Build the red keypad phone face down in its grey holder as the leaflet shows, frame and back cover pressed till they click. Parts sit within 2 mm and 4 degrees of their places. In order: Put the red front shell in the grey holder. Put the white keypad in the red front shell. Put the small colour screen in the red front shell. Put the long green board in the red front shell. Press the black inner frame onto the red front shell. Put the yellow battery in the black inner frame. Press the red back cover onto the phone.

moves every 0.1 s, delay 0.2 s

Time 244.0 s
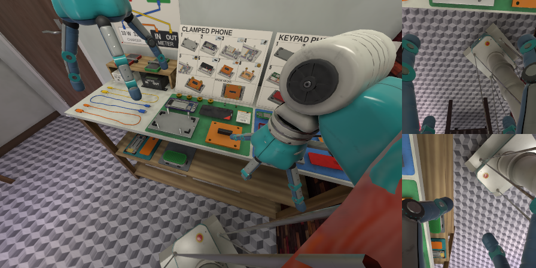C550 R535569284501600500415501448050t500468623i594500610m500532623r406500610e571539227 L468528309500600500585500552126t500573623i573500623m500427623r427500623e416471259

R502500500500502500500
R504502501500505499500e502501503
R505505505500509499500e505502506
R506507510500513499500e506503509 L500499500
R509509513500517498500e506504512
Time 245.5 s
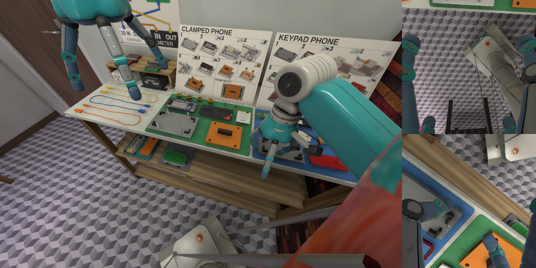C550 R555584309509600497417509555050t500468623i594500610m500532623r406500610e583544249 L468528309500600500585500552126t500573623i573500623m500427623r427500623e416471258

R524500532504539500500e510499524
R523498530504537501500e509498522
R522496528503535502500e508497521
R519495526503532502500e507496519
R517495523502529502500e506496517
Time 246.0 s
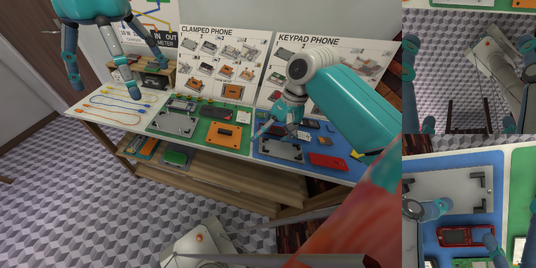C550 R568584327506600497475504597050t500468623i594500610m500532623r406500610e588543262 L468528309500600500585500552126t500573623i573500623m500427623r427500623e416471258

R514494519502525502500e505497514 L500499499
R511494516502520502500e504498511
R509495512502515502500e504498509
R507496507501510501500e503498505
R503497503500505500500
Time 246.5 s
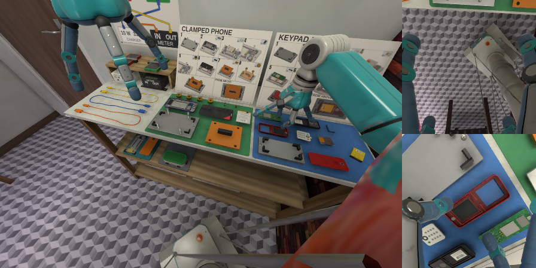C550 R575582338501600499522500597050t500468623i594500610m500532623r406500610e590541269 L468528309500600500585500552126t500573623i573500623m500427623r427500623e416471258

hold
hold
hold
R501499499
R501504499
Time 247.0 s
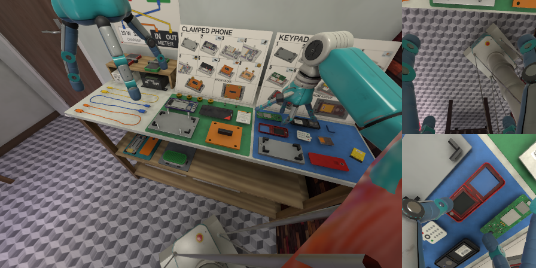C550 R576581340500600500529500596050t500468623i594500610m500532623r406500610e590541270 L468528309500600500585500552126t500573623i573500623m500427623r427500623e416471258

R499516500501500500500
R498526501
R498529501
R498526501501499500500
R499519500
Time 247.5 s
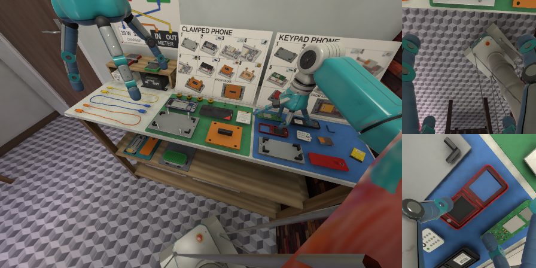C550 R576590340500600500529500596050t500468623i594500610m500532623r406500610e589541269 L468528309500600500585500552126t500573623i573500623m500427623r427500623e416471258

R500510499
R501503499
hold
hold
Rt500502500m500498500
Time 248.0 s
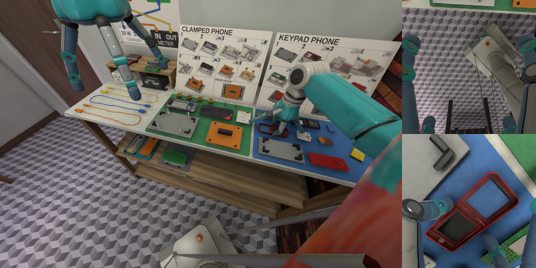C550 R576597340500600501528499596050t500468623i594500610m500532623r406500610e588542268 L468528309500600500585500552126t500573623i573500623m500427623r427500623e416471258

Rt500510500m500490500
Rt500511500m500489500
R500499500t500507500m500494500
Rt500503498i501500499m500494498r499500499
Rt500505498i498500502m500490497r502500502 L501499500
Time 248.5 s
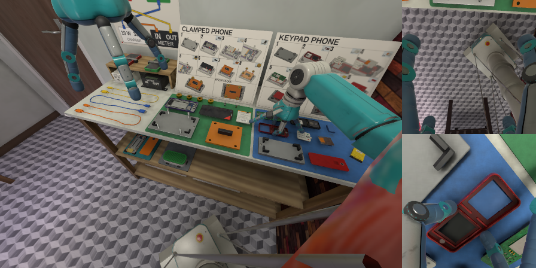C550 R576597340500600501528499596036t500475623i594500610m500526623r406500610e588542269 L468528309500600500585500552126t500573623i573500623m500427623r427500623e416471258

Ri496500503r504500503
R500498499i495500504r505500504
R500497499t500506498i496500503r504500503
R500492499i495500503r505500503
R500487498
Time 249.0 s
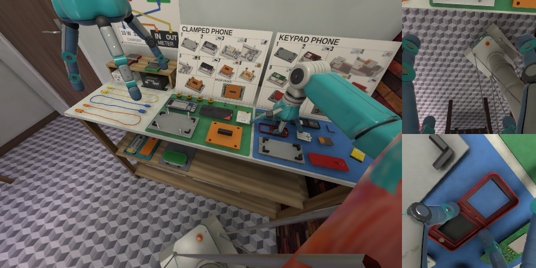C550 R576597340500600501528499596034t500476623i590500614m500524623r410500614e588542269 L468528309500600500585500552126t500573623i573500623m500427623r427500623e417471258

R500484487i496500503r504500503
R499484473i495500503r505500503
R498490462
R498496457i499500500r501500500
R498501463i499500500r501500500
